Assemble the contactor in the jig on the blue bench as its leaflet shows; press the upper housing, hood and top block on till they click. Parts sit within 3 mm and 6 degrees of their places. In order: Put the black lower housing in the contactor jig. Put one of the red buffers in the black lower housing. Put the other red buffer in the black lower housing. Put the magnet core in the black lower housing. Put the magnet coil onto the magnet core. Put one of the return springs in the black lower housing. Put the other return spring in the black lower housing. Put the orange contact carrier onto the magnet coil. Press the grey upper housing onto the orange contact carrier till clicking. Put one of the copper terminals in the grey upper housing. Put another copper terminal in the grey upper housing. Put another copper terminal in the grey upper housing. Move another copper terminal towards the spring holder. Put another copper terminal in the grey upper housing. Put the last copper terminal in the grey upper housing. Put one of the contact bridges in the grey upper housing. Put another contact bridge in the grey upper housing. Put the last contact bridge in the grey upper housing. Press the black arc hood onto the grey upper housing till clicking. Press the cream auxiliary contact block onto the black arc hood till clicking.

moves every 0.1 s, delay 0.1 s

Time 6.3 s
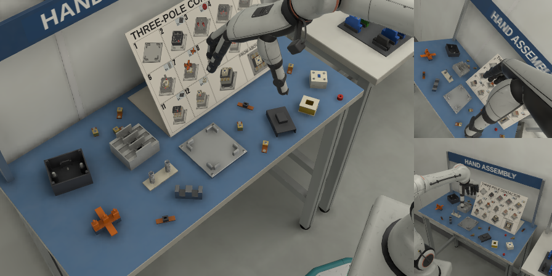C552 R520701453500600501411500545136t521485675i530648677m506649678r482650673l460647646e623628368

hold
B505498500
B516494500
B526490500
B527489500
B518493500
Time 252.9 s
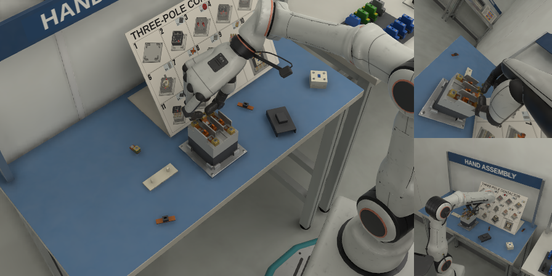C552 R495749466477597503419482444000t525550655i526579657m509564588r485561579l469560572e593662409

R502500501
hold
R501500500501500499500
R500501498503500496500
R498501497504500493500
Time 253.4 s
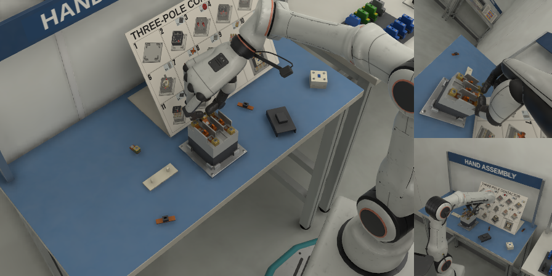C552 R495749467478597504419484444000t525550655i526579657m509564588r485561579l469560572e593662409

R498501496503500491500t501507497i501493497m500500501
R498501497501500491500t501506497i501494497
R499501499499499493500
R500502500496500494500
R500502500495500495500t501507497i501493497
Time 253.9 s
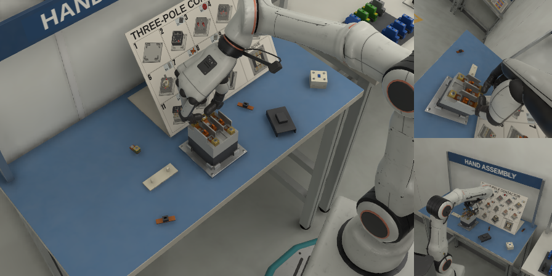C552 R495750466493600506418497443000t525550655i526579657m509564589r485561579l469560572e591663410

R500502500495500496500t501508496i501492496
Rt502509496i502491496
Rt502511495i502490495
R501500499t502512495i502489494
hold
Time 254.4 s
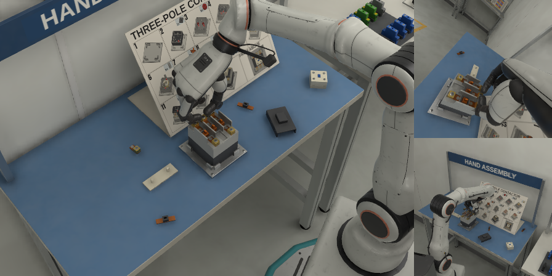C552 R495751466498600500418498443000t525550655i526579657m509564589r485561579l469560572e587664414

Rt502509496i502491496
Rt501503499i501497499
Rt500499500i500501500
Rt500498500i500502500
Rt500497500i499503500
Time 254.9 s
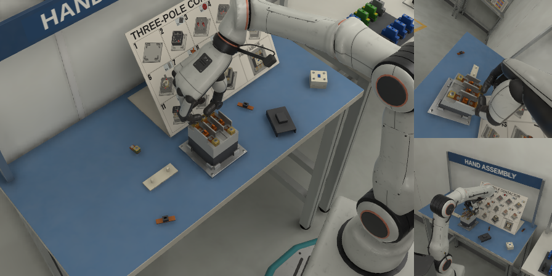C552 R495751466498600500418498443000t524550655i526579658m509564589r485561579l469560572e587664414

Rt500497500i499503500
Rt500497500i499504500
Rt500499500
Ri500502500
Rt500501500
R501498500r501500500l499500500
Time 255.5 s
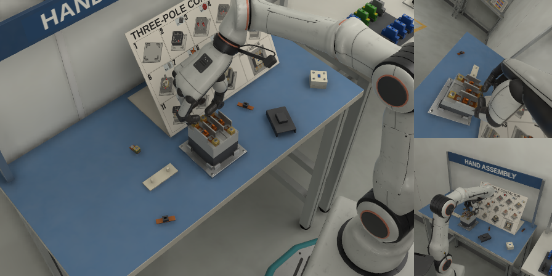C552 R495751466497600500418498443006t524547655i525584657m509564589r485561579l469560572e587664414

R500492501
R498486502500500499500i500502500m500499505r501498503l500498503
R496484504500500498500i500501500m500498510r500499505
R496487506500500498500t500501500m500497511r500496507l502497508
R497492505500500499500m500499510r499498508l501499504
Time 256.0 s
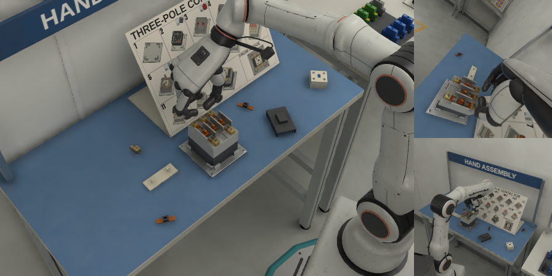C552 R494746467499600500418499443005t524547655i525586657m509562596r486559583l468558575e587664414

Rr499499506l502497505
Ri500499499r500500506l501498504
Rm500500502r500500503
R501499499500501500500t500497500i500502500r500500503
R499497499500505500500i500503500l501501502
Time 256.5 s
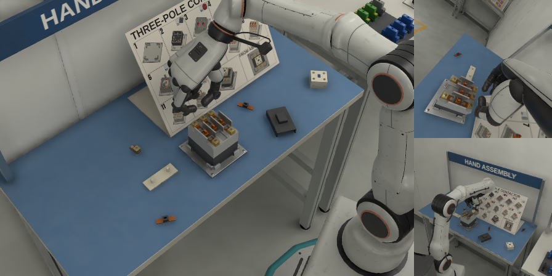C552 R493745468500600500417500444004t525548655i525585657m509561605r486557592l470554583e586664415

R496495498500510500500t500497500i499503500
R492495497499519499500r500500501
R490497496499527499500l500500501
R488498495499531500500
R488498494500531501500
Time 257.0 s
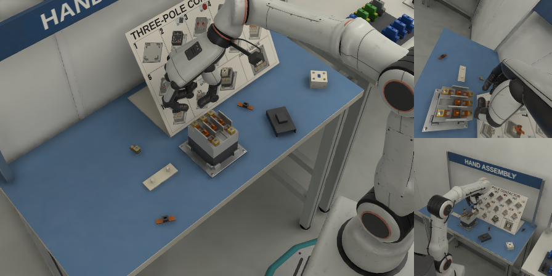C552 R489743467502600498404501474009t524545655i525588657m509561605r486557594l470555584e589663410

R488498495500530501500
R489498495500529502500
R490498495500528502500
R490498495500526501500
R491499496500524501500
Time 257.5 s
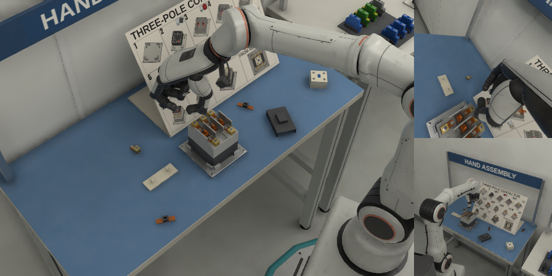C552 R483743464499600494404501528009t524545655i525588657m509561605r486557594l470555585e597662402

R491500496500523501500
R491500496500522501500
R491499496500522501500
R491499496500523501500
R491499496501523501500
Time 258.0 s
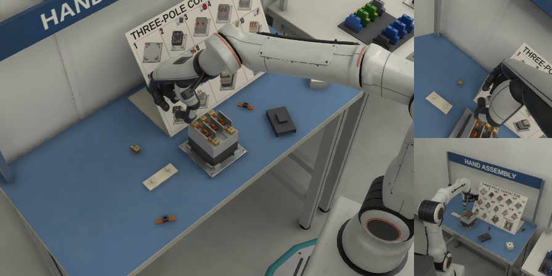C552 R477743462495600493425501566009t524545655i525588657m509561605r486557594l470555585e599662400

R490499496501525501500
R489499495500528501500
R488500495500530501500
R487501495500531501500
R487502494500531501500
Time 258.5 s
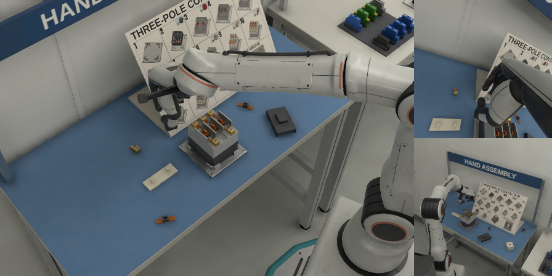C552 R470743459488599497474500596009t524545655i525588657m509561605r486557594l470555585e589662402

R488503494500531501500
R488504494500531500500
R487505494500531500500
R487507494501531501500
R487510494501531501500
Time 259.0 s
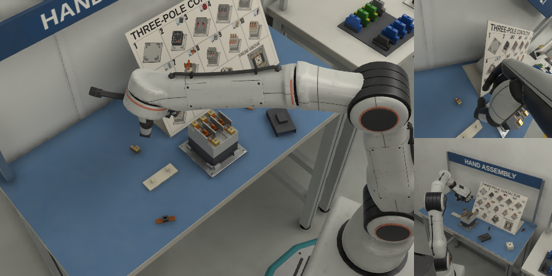C552 R463745456485599504527500596009t524545655i525588657m509561605r486557594l470555585e573666404

R487514494500531500500
R487520494500531500500
R490529495500526501500
R494537496500517500500
R498535499500508500500
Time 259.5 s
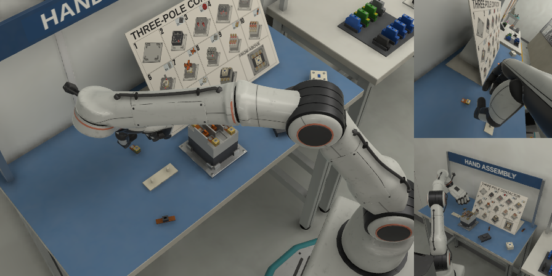C552 R457756454487598513572500569009t524545655i525588657m509561605r486557594l470555585e548679406

R500526500500503500500
R501514500
hold
hold
hold
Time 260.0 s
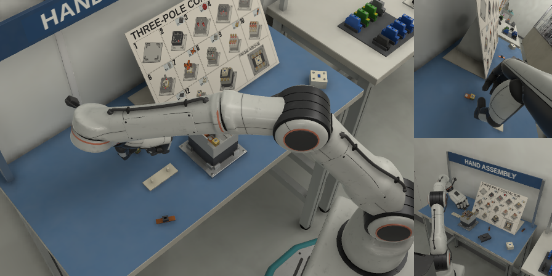C552 R456766454489598514575499566009t524545655i525588657m509561605r486557594l470555585e543683407

hold
R498504505
R495509509
R495513508499500501500
R497513505
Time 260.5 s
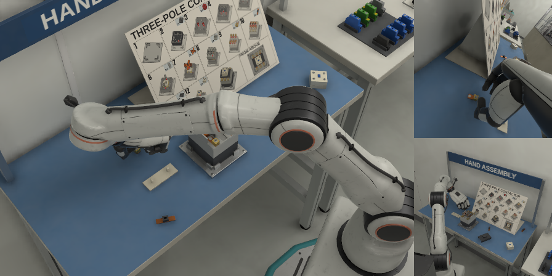C552 R455768456489598514575500566009t524545655i525588657m509561605r486557594l470555585e541684407

R499511503
R500510502
R501506501
hold
hold
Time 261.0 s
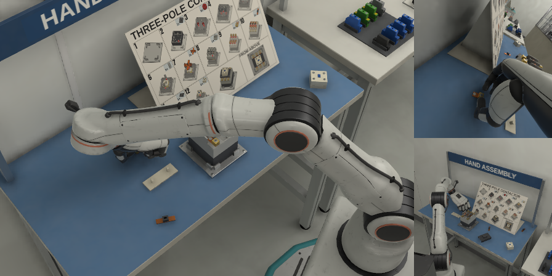C552 R454774457488598513575501566009t524545655i525588657m509561605r486557594l470555585e539686408

R501499500
Rt500503500i500497500
Rt500506500i501495500
Ri501495500
Ri501495500
Rt500502500i500495500
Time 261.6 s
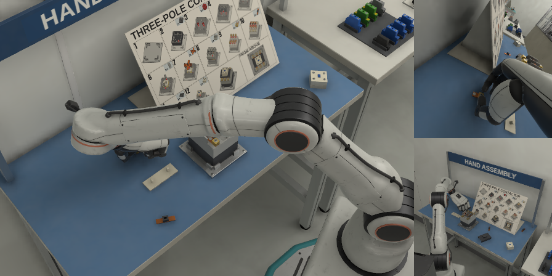C552 R454774457488598513575501566001t525550655i526584657m509561605r486557594l470555585e539686408

Rt500502500i500495500
Rt500503500i501495500
Rt500501499i500498499
Rt500505496i501494496m500500498r500500497l500501497
Rt501509495i502491494m500500495r500500496l501501496
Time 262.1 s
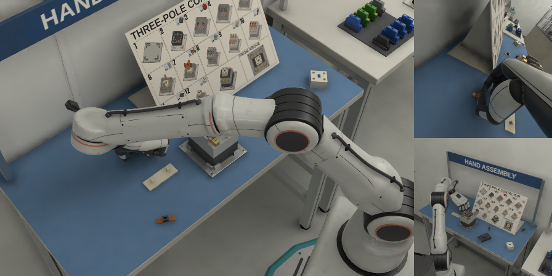C552 R454774457488598513575501566000t524551655i526580658m509561605r486557594l470555585e539686408

Rt501511495i502489494r500500496
Rt501512495m500500495r500500496l501501496
Rm500500496r500500496
Rm500500496r500500496l501501497
Rm500500496r500501496l500501497
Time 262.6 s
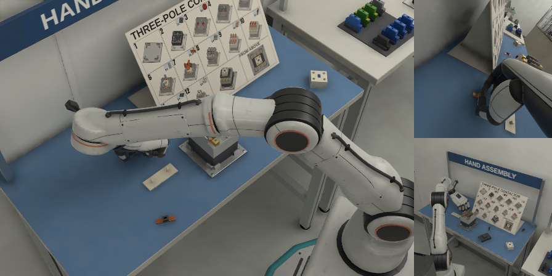C552 R454774457488598513575501566000t524551655i526580657m509562597r486557587l470557578e539686408

Rm500500496r500501496l500501497
Rm500500496r500501496l500501497
R501497501m500501496r499501496l500501497
R501492501
R501487500
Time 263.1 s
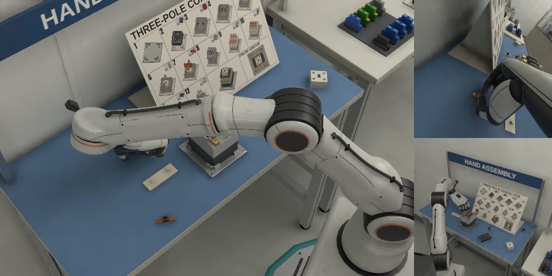C552 R454773457488598513575501566000t524551655i526580657m510562591r486558581l469559574e539686408

R501486500m500502498r500502498l500501499
R501488500
R501492501
hold
hold
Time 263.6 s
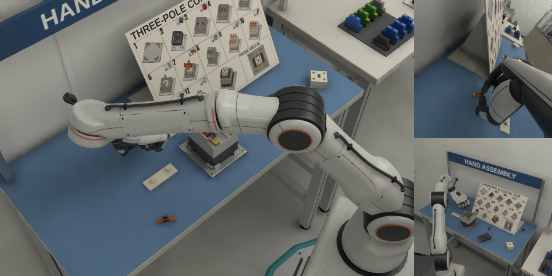C552 R454768457488598513575501566000t524551655i526580657m510564589r486560579l469560572e540685408

hold
R502491500
R504482500500500499500
R512471502499501497500
R522465505498501495500
R533464508497502492500
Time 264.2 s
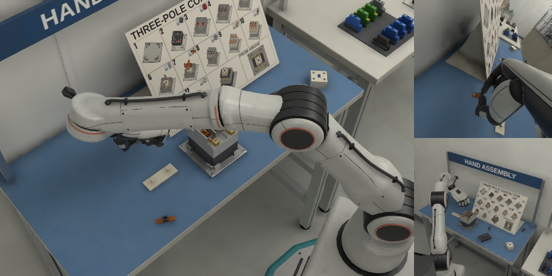C552 R456761457490599513575499566000t524551655i526580657m510564589r486560579l469560572e542684408

R542466507496503490500
R546470503496504489500
R549473498496503489500
R549476493496503490500
R550477490496504490500
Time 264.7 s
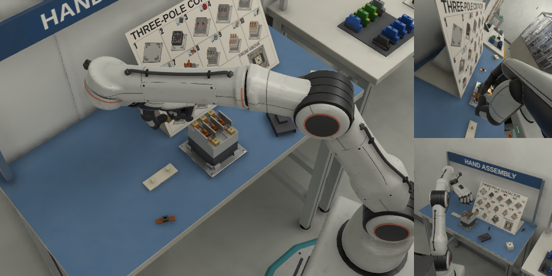C552 R478743459506600506577492563000t524551655i526580657m510564589r486560579l469560572e554675409

R551480487496504490500
R549485486497503491500
R542498488497503492500
R532512491498502493500
R518524495498501495500
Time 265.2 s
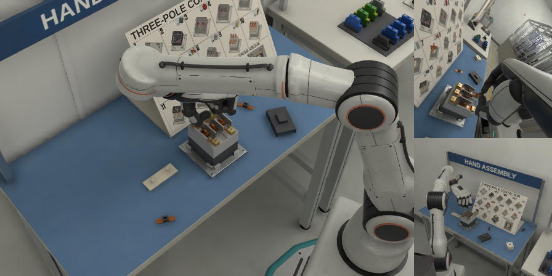C552 R506736452519598499579485559000t524551655i526580657m510564589r486560579l469560572e571667406

R507529498
R502525500
R501517500
R501508500
hold
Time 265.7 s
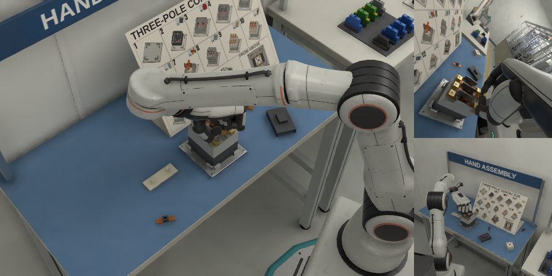C552 R509747451523597497579483559000t524551655i526580657m510564589r486560579l469560572e569667406

hold
hold
R502500500
R503501500
R502502501
R501502501
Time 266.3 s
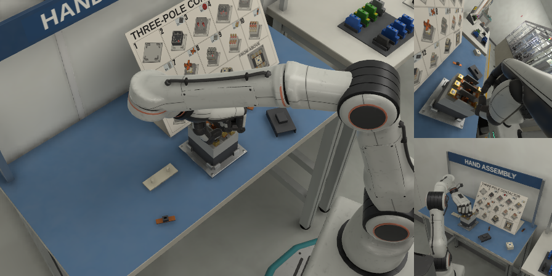C552 R509748451523597497579483559000t524551655i526580657m510564589r486560579l469560572e569667406

R500501500
R500500499
R499500498
hold
R500500499500500501500
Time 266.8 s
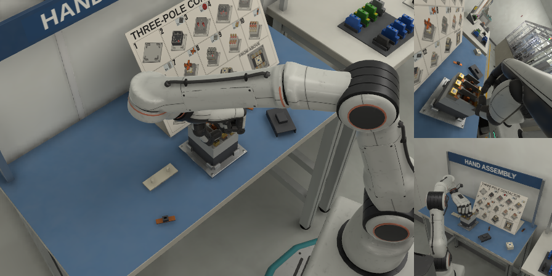C552 R509749450523597497579483559000t525551655i526580657m510564589r486560579l469560572e569668406

R501500500499500502500
R502500502497500505500
R503500503496500507500
R504500504497500508500
R504501503499500509500
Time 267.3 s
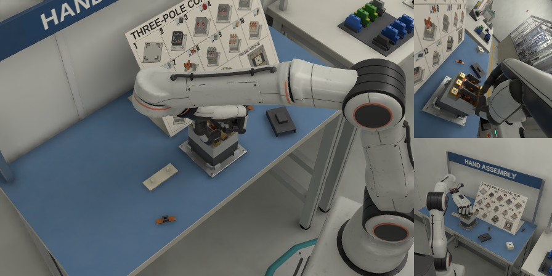C552 R509750451517598494580490559000t524551655i526580657m510564589r486560579l469560572e572666406

R503501501502500508500
R502501500504500506500
R501501499505500505500
R501501499505500505500
R501501500
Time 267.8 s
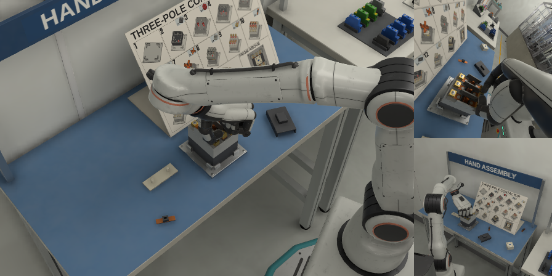C552 R509751451503600498581499559000t524551655i526580657m510564589r486560579l469560572e581664404

hold
hold
hold
Rt501506497i501494497
Rt500500499i500499500
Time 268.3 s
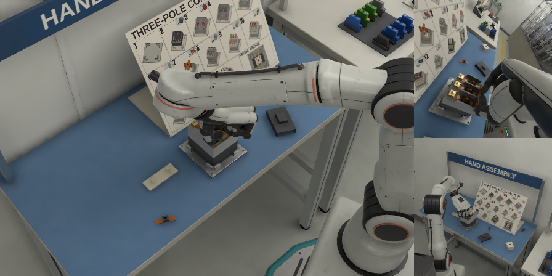C552 R509751451501600500581499559000t524551655i526580657m510564589r486560579l469560572e582663404

Rt500499500i500501500
Rt500498500i500502500
Rt500497500i500503500
Ri499505500m500498505r500498503l500499502
Rm500498507r500497504l500500504
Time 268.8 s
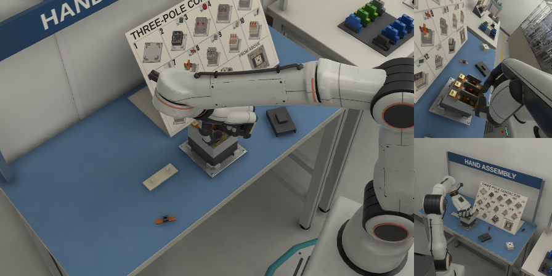C552 R509751451501600500581499559003t524549655i526582657m510564589r486560579l469560572e582663404

hold
Rr500499503l500499502
Rr500501502
R502496500l501499501
R503488499r500501501l501499501
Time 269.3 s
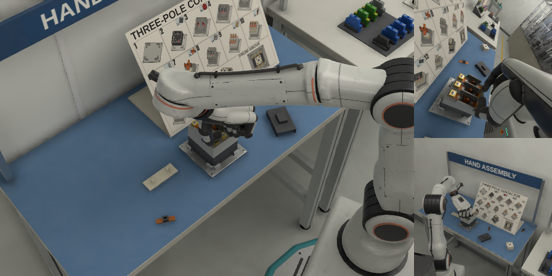C552 R509751451501600500581499559005t524547655i525586657m510562596r486558585l468558576e582663404

R504484496500500501500m500500503r500500503l501500502
R506485494500500502500r500498504l500500502
R506490494i500499499m499500503r500498504l500500502
Rt501501500m499500503r500499504l500500502
Rm499500503r500500503l500500502
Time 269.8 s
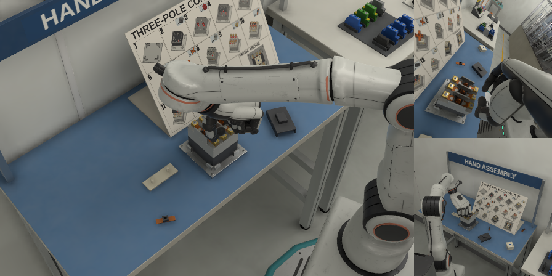C552 R511745449499600500581501559005t524547655i525586657m509562599r486556589l469558579e587663402

R500500500m500500503r500500503l500500502
Rm500500503r500501502l500500502
R502498504500499500500t500497500i500502500m500500503r500501502
R505495511500497500500m500500503l501499501
R510494523500494500500t500498500m500500503l501499501
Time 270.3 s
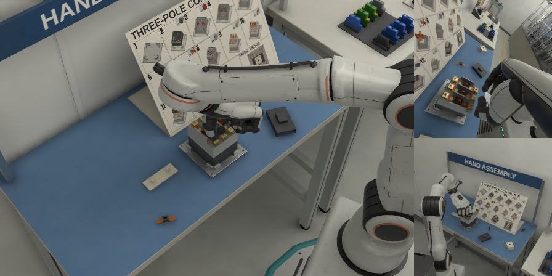C552 R511744450499600500580500560006t524547655i525587657m509562603r486557593l469558582e587663402

R516496537500490500500
R520498549500486500500l500499501
R522500555501484500500
R523502556501484501500l501499501
R523505556502485501500l501499501
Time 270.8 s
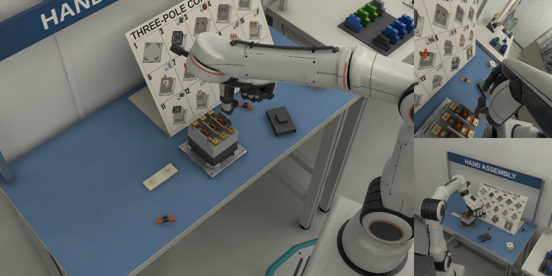C552 R520743474500600499564501577008t524546655i525588657m509561605r486557594l469556583e594662402

R521513550502487500500
R516523538502490500500
R511533524503493500500
R505538511503496501500
R502536504
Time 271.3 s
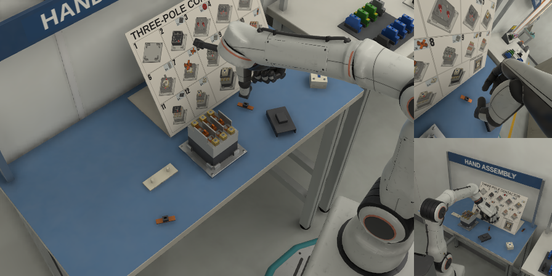C552 R529755494500600499547501588007t524546655i525588657m509561605r486557594l470555584e596662402

R501528501
R500516500
R500507499
hold
hold
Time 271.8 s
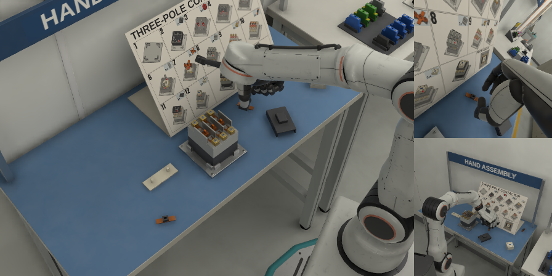C552 R529766495499600500547500588007t524546655i525588657m509561605r486557594l470555584e593662404

hold
R497504503
R493510505
R493513504
R497513501
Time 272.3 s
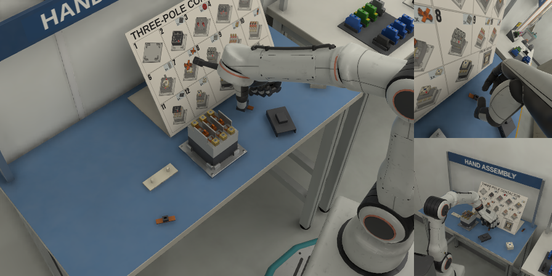C552 R527769496499600500547500588007t524546655i525588657m509561605r486557594l470555584e591662406

R499512500
R500511500
hold
R501501500
hold
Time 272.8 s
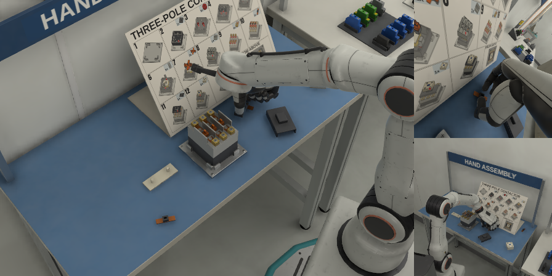C552 R526774496499600500547500588007t524546655i525588657m509561605r486557594l470555584e588663408

hold
Rt500505500i500495500
hold
Ri501495500
Rt500503500i501495500
Ri501495500
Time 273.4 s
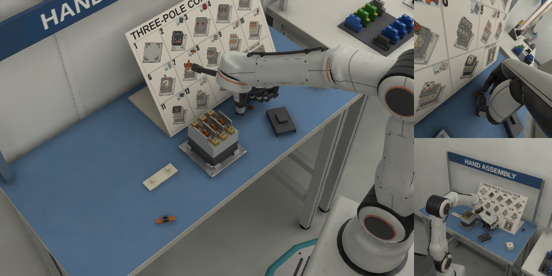C552 R526774497499600500547500588000t525551655i526582657m509561605r486557594l470555584e588663408

Rt500503500i500495500
Rt500504500i500498500
Rt500501498i500497498m500500499r500500499
Rt501502498i501496497m500500496r500500497l500501497
Rr500500496
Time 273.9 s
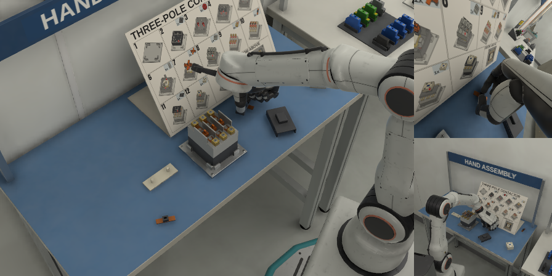C552 R526774497499600500547500588000t524552655i526580657m509561605r486557593l470555584e588663408

Rt501505498i501495498m500500495r500500496l501501496
Rt500506498m500500495r500500496l501501497
Ri500494498r500500496l501501497
Rt501507497i501493497m500500496r500500496l500501497
Rt501507497m500500496r499501496l500501497
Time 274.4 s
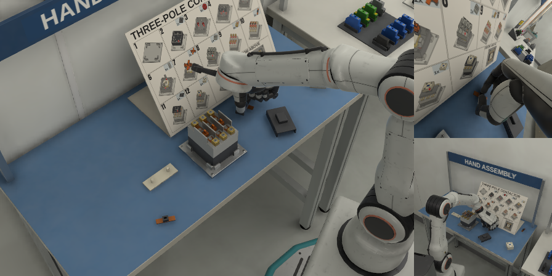C552 R526774497499600500547500588000t524552655i526579657m509562597r486557587l470557578e588663408

Rt501508497i502492496m500500496r499501496l500501497
R500499499m500500496r500501496l500501497
R500496500
R500491500m500501497r500501497l500501497
R501487500
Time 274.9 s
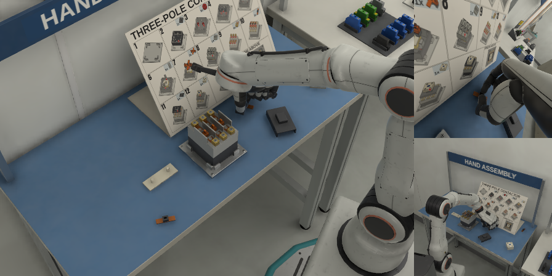C552 R526773497499600500547500588000t524552655i527579657m509562592r486558582l469559574e588663408

R501486499t501508496m500502498r499502498
R501490500
R500495500
hold
hold
